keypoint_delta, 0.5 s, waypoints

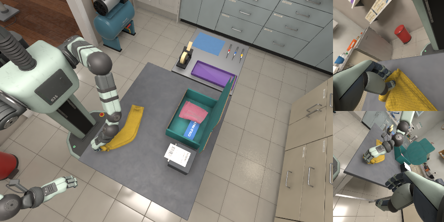R -371 774 33, 1 100 1, 82 -1 57, 40, tips 13 13 104, 17 66 105, 3 65 105, -10 66 102. L -303 916 241, 3 100 1, 92 -3 40, 4, tips 13 -35 102, 18 -51 105, 3 -51 104, -11 -48 102. Base. Camera 929, 5 89 44, 100 -5 0

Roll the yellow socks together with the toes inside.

R500500500497500498505500503t500500500i500500500m500500500r500500500 L551476522430497469439486473t501490496i500509497m500504499r500501500 B500500500
